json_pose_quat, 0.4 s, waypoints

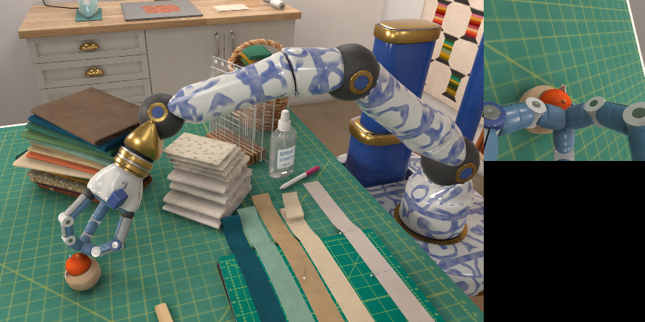R 101 -742 72, 34 -63 -70, -68 -68 29, 0, tips 0 -7 132, 7 4 133, -7 4 133. Camera 632 -639 545, -81 25 -54, 30 96 1
{"arm": {"position": [0.101, -0.742, 0.072], "rotation": [0.264, 0.871, -0.301, 0.286], "gripper": 0.000, "thumb": [0.000, -0.007, 0.132], "index": [0.007, 0.004, 0.133], "middle": [-0.007, 0.004, 0.133]}}

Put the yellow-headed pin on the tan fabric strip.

{"arm": {"position": [0.102, -0.742, 0.076], "thumb": [0.000, -0.003, 0.129], "index": [0.000, 0.001, 0.128], "middle": [0.000, 0.000, 0.128]}}
